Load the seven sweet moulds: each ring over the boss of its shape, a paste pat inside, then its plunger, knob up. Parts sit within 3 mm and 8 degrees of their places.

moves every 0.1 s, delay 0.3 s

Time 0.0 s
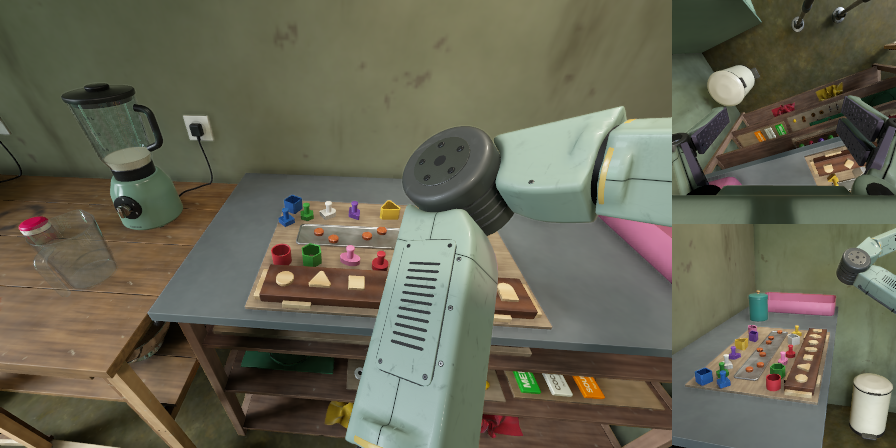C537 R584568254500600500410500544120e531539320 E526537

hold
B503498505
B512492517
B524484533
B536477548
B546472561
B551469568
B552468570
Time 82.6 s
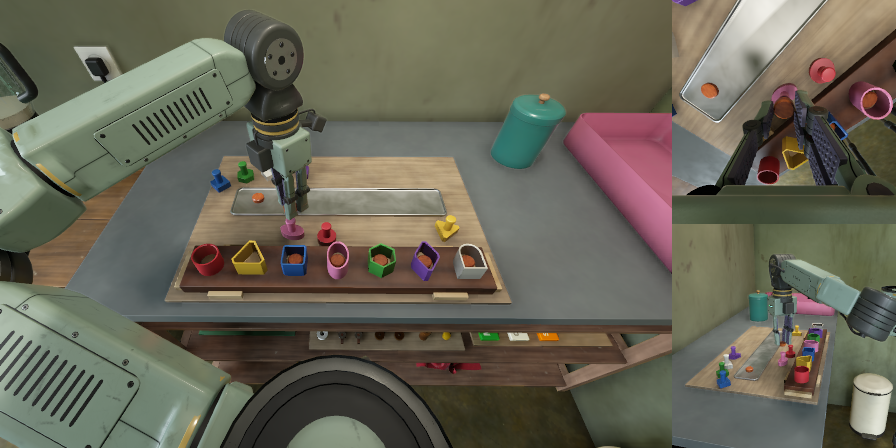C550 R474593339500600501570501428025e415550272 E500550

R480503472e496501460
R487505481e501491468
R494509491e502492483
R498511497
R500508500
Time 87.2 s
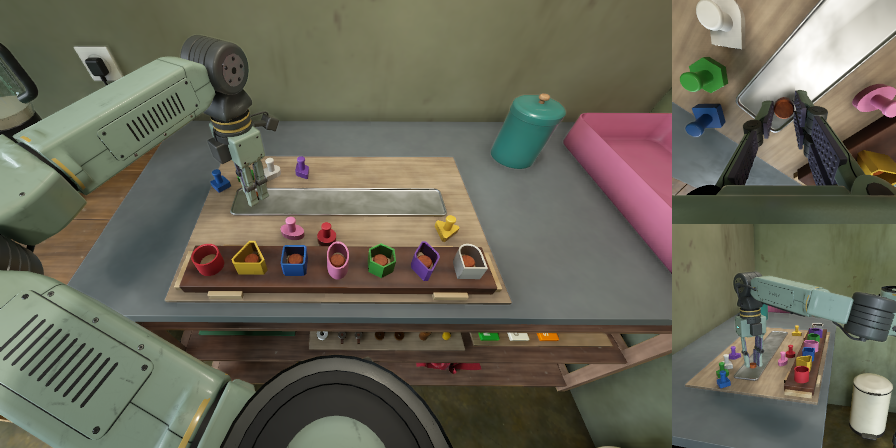C550 R454601359500600500570500428025e416550275 E500550

R486496449
R487500452
R488501456
R491503467
R495505479
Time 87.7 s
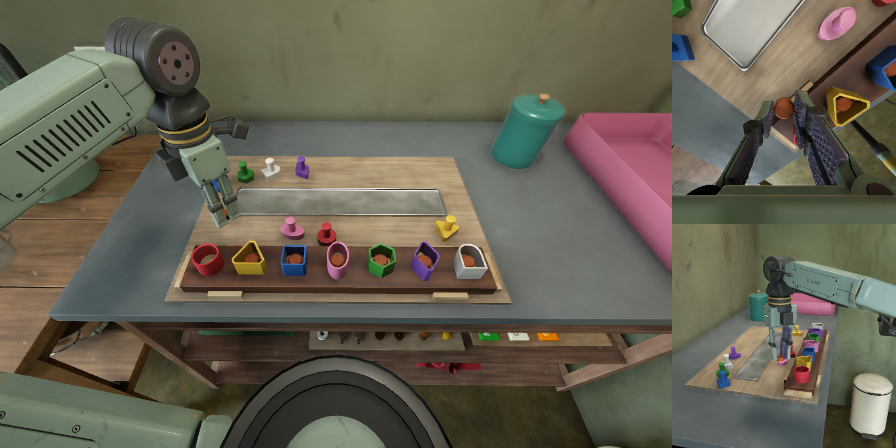C550 R447593336499600501570501428025e412549254 E500550

R498509490
R499511497
R499508500
hold
hold
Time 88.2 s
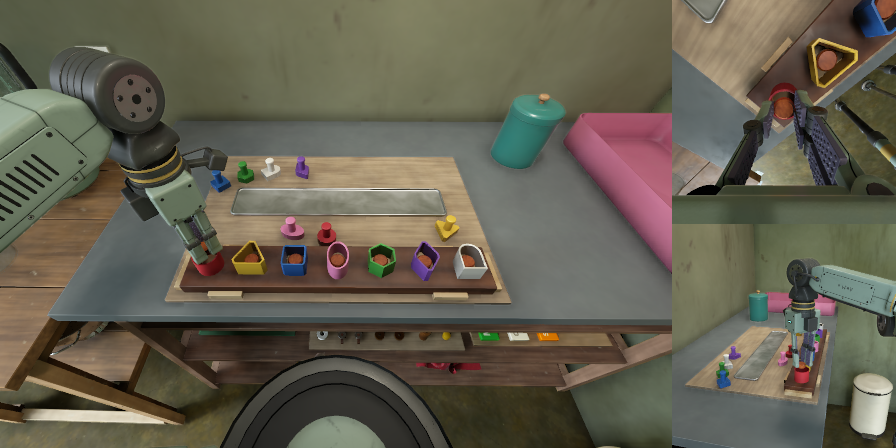C550 R443596321500600500570500428025e411553238 E500550

R501500500
R501500500500500500503
R500500500
R499499501
R498494506
R498490514
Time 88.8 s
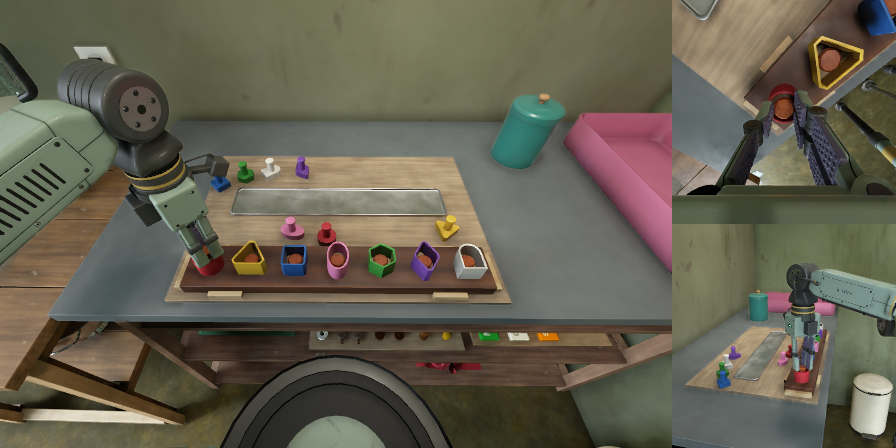C550 R443597321500600500570500428026e411553239 E500550

R495489527
R492493538
R490498547
R490502550
R490503553
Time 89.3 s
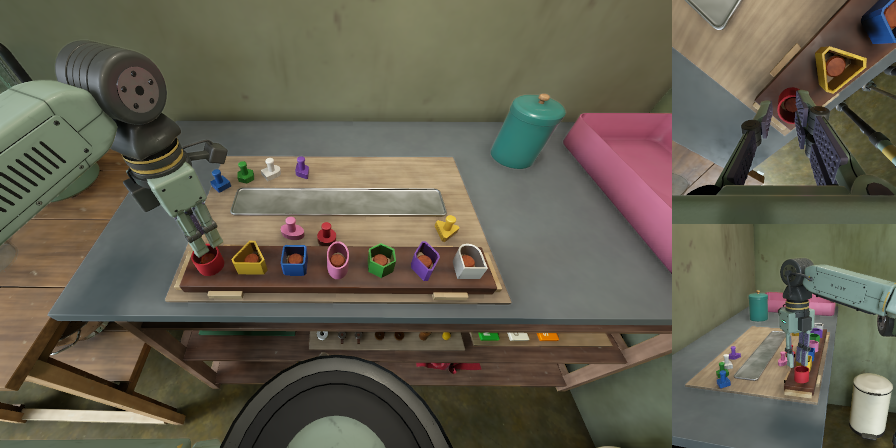C550 R442593329500600500570500428028e411550248 E500550

R489503554
R489504553
R489504552
R490504549
R491505545
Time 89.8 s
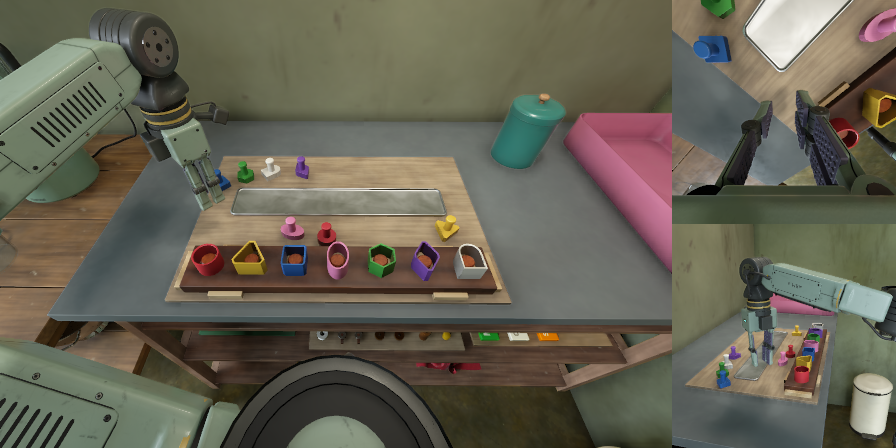C550 R436594355501600499570499428028e415550272 E500550

R493506533
R495508521
R497506509
R499503503
hold
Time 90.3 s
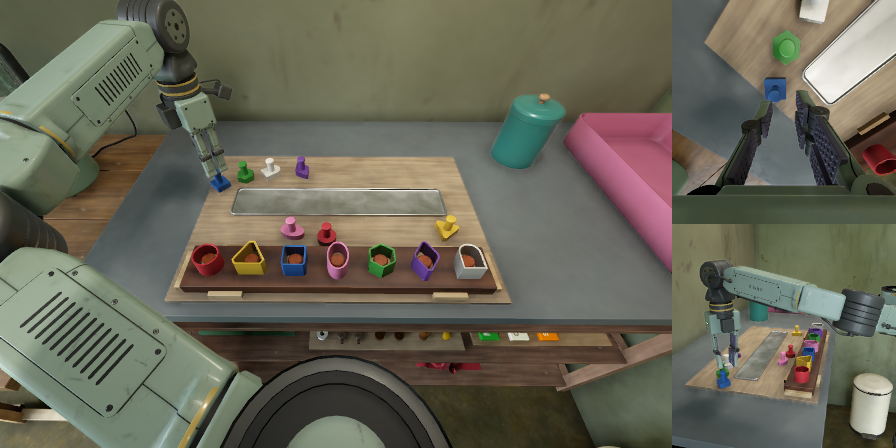C550 R432597377500600499570499428028e421552290 E500550

hold
R500505500
R500510500
R500513500
R500512500
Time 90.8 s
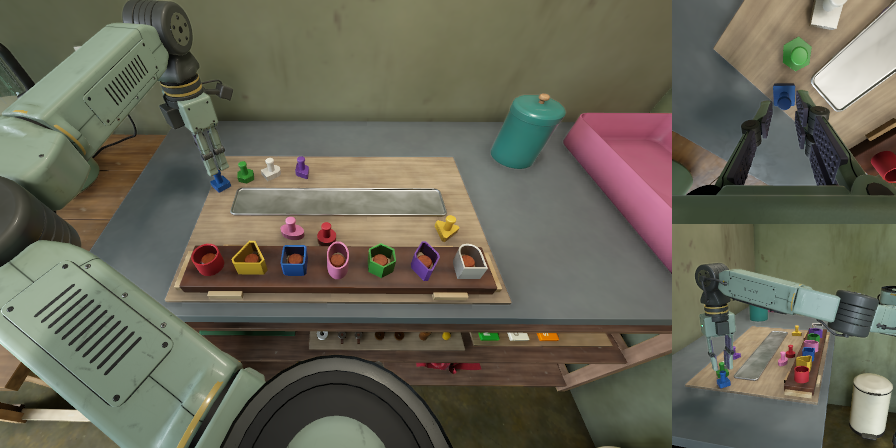C550 R432598378500600500570500428028e421553290 E500550

R500509500
R500506500
hold
hold
R500500500500500500488
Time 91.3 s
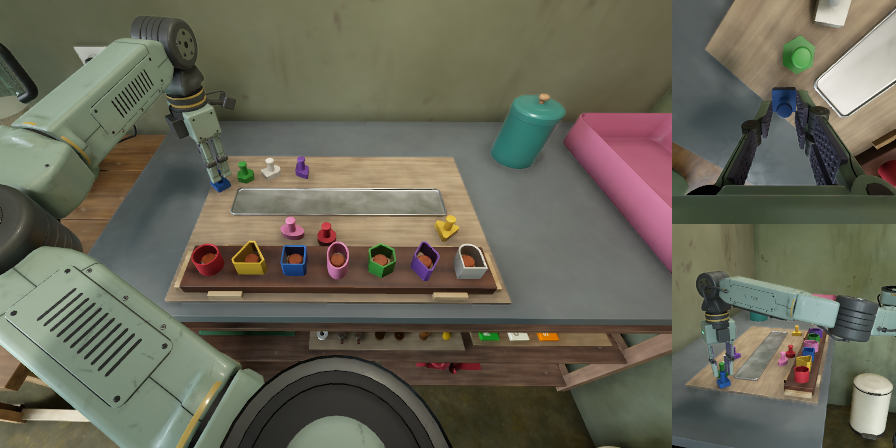C550 R432603378500600500570500428028e420556290 E500550

hold
hold
hold
R500499499
R501494498500499500497
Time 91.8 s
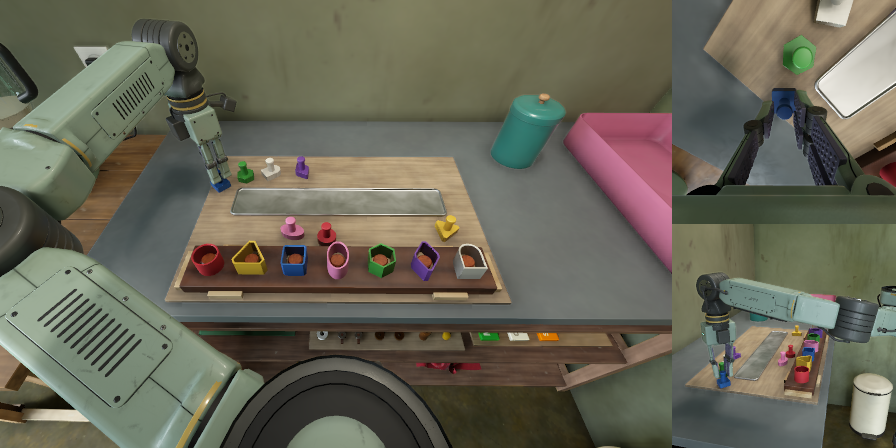C550 R432604378500600500570500428018e420556290 E500550

R503488496500498500500
R509484489500496500500
R516484481500493500500
R525486471500489500500
R532488463500485500500
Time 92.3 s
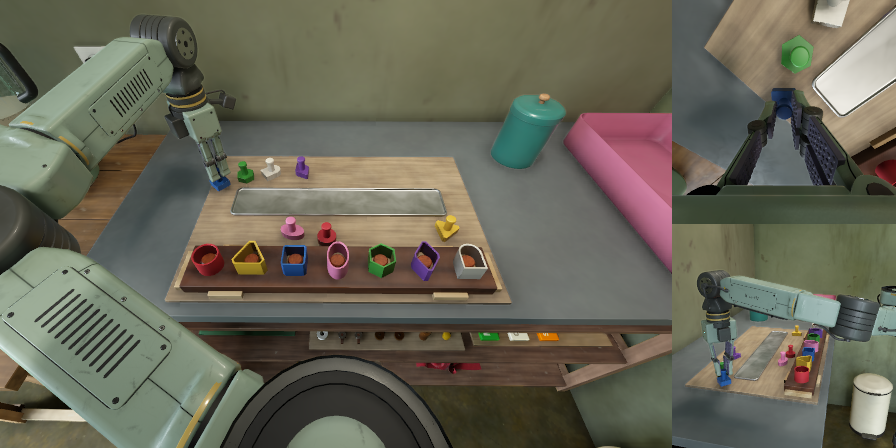C550 R432602378500600500571500429017e420554289 E500550

R535489459500484500500
R535489458500484499500
R535489459499484499500
R535489459499484499500
R536489458499484499500
